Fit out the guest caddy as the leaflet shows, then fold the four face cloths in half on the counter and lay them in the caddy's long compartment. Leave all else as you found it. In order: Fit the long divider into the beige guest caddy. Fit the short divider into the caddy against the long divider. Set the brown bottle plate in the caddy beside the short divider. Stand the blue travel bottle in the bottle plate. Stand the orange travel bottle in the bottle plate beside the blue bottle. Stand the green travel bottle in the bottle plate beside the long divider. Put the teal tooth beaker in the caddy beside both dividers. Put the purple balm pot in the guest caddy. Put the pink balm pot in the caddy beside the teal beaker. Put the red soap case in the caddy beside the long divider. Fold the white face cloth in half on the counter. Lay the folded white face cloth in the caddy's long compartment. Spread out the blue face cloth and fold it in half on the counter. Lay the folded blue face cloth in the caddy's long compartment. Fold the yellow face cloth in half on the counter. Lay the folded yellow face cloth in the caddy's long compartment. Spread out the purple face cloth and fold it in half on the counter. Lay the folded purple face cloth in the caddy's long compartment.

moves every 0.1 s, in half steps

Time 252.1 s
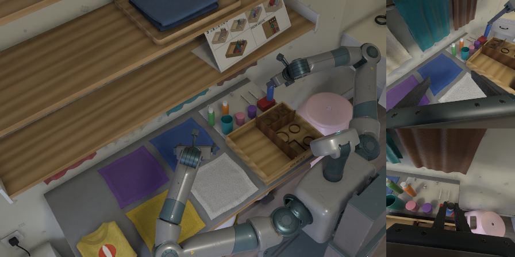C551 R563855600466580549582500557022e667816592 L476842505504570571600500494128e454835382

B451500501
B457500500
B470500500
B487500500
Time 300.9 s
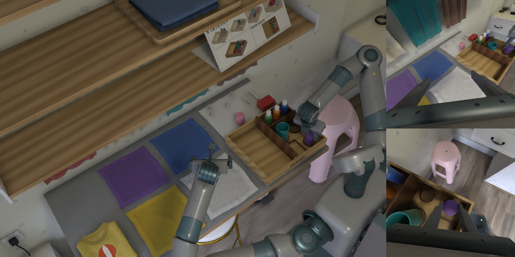C551 R604885543521594527580500440044e656801574 L491842488504570572600500495128e466835368

R502512499
R503510501
R502498499
hold
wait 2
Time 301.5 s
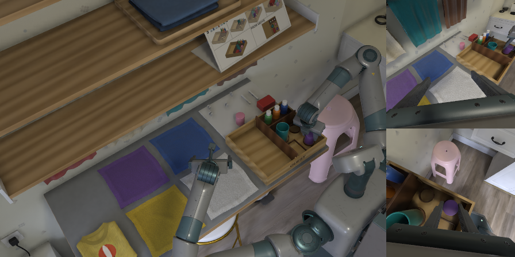C551 R604886543521594527580500440044e655801574 L491842488504570572600500495128e466835368

hold
hold
R503498501500500500511
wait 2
R502492499501500502500
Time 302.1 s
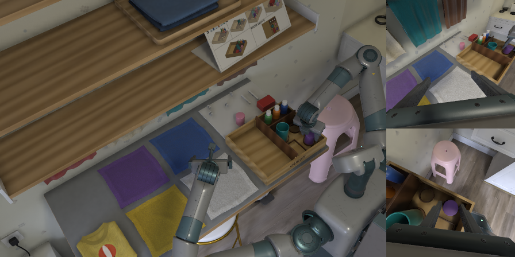C551 R604886543521594527580500440055e655801574 L491842488504570572600500495128e466835368

R501480497
R498464497
R493448497500498500500
R477442500500488500500
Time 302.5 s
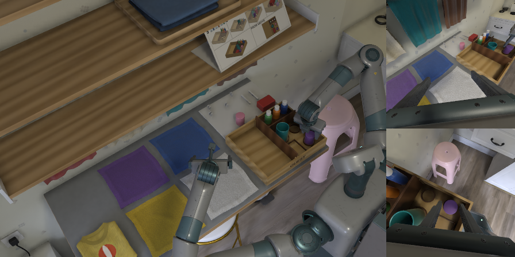C551 R604881543520594528580500440055e657799573 L491842488504570572600500495128e466835368

R454444505500474500500
R434450508500464500500e467480488
R424454509500460500500e460482489
R420460511500458500500e457488491
